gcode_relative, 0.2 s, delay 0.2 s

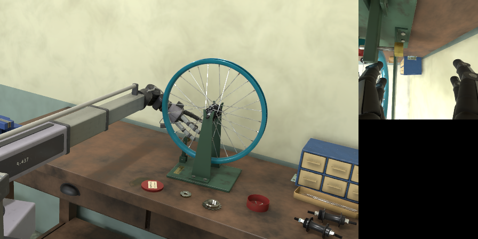R 942 -506 143, 1 -86 -51, 100 2 0, 126, tips 18 -74 147, 18 74 147, -18 74 147, -18 -74 147. Camera -943 -600 831, 94 9 -33, 12 -99 10

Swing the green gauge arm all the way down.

G91 G1 X0.4 Y2.4 Z-3.0 A0.6 B-0.1 C0.1 S126.1
